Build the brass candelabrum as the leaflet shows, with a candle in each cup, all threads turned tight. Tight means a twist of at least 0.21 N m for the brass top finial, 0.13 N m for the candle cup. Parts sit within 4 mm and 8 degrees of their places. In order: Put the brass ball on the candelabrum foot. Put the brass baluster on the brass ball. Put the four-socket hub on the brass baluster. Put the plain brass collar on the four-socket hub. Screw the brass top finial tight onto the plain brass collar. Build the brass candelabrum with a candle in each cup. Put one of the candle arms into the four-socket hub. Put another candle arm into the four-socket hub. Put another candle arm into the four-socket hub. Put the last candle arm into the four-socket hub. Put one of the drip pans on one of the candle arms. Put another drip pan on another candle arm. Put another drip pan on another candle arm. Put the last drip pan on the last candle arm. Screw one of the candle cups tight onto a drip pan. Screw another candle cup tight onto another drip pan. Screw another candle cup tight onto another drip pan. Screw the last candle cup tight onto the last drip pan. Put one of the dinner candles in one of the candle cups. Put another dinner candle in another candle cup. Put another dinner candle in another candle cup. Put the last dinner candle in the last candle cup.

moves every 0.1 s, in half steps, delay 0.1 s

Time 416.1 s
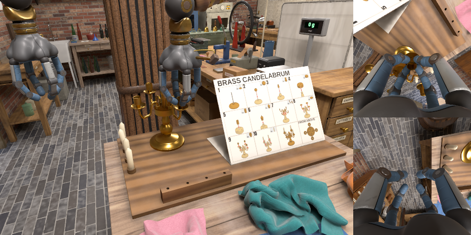C527 R392560421500600500582500442040t500470679i530500679m500530679r470500679e312446472 L501572426498600503531504405020t500519678i520499678m498479678r480502678e585475483

Lt500501500i501499500m499499500r499500500
Lt500501500i502500500m500499500r499500500
Lt500502500i502501500m501499500r499499500
Lt500502499i502501499m501498499r498499499
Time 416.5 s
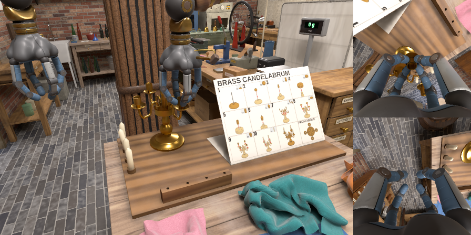C527 R393560421500600500582500442040t500470679i530500679m500530679r470500679e312446472 L501572426498600503530504405024t500521679i522497679m496477679r478503678e585475483

Lt500507500i507501500m502493500r493498500
Lt500507500i506501500m502493500
Lt500505500i504502501m502496501r495498501
hold
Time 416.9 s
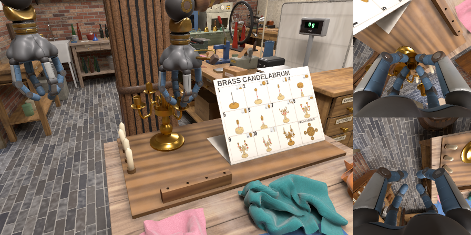C527 R392560421500600500582500442040t500470679i530500679m500530679r470500679e312446472 L501572426498600503530504405035t500527679i527498678m498473678r473501678e585475483

Lm501500500
Lm501500500
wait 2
L502482503i501500500
L502450503e503470498
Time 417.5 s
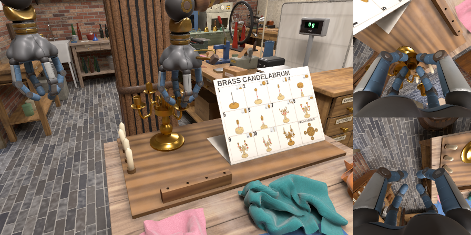C527 R392560421500600500582500442040t500470679i530500679m500530679r470500679e312446472 L501572426498600503530504405038t500529678i528500679m500471679r471500679e585475483

L507434517500496500500e512460504
L517442549500488500500e531464520
L527466581500480500500
L533492599502476499500
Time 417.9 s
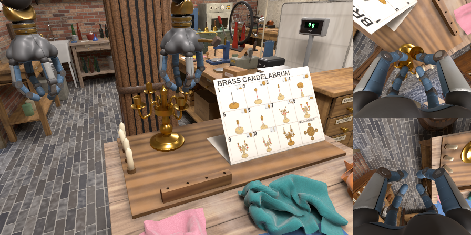C527 R392560421500600500582500442040t500470679i530500679m500530679r470500679e312446472 L503560433498600502536503407038t500529678i529500679m500471679r471500679e589468485

L533508606502474499500
L533514606502474499500e547508550
L532516605502474499500e547508553
L535516605502474499500e549510559
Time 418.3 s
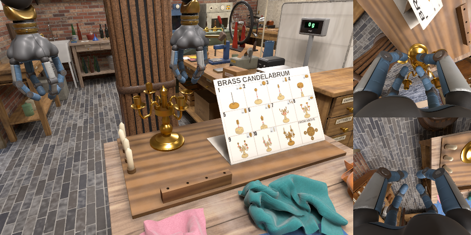C527 R393560421500600500582500442040t500470679i530500679m500530679r470500679e312446472 L510561455498600502553503415038t500529678i529500679m500471679r471500679e602468497

L540518602502474499500
L549520598502474499500
L555526593502474499500
L564530587502474499500
